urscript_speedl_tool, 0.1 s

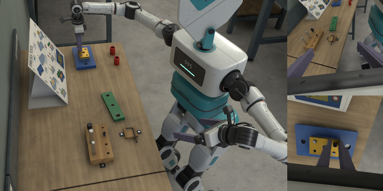R -301 1156 1648, 0 100 0, -26 0 97, 20. L 232 939 856, -53 57 63, 80 7 60, 128. Base. Camera 1220, 4 68 74, 100 -6 0

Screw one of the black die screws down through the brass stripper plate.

speedl(in_tool([0.000, -0.004, 0.004, 0.00, -0.01, -1.94]), a=5) # right
rq_move(214) # right
speedl(in_tool([0.000, 0.000, 0.000, 0.00, 0.00, 0.00]), a=5) # left
rq_move(0) # left
set_base([0.000, 0.000, 0.00])
